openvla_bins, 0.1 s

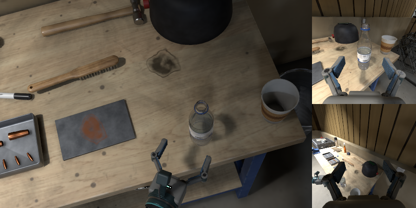R 378 -181 624, -81 -45 37, 55 -81 20, 96. L 71 104 983, 42 -78 47, 91 34 -24, 96. Camera 1066, -10 -41 -91

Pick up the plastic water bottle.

128 128 128 128 128 128 255 130 128 135 129 128 127 255
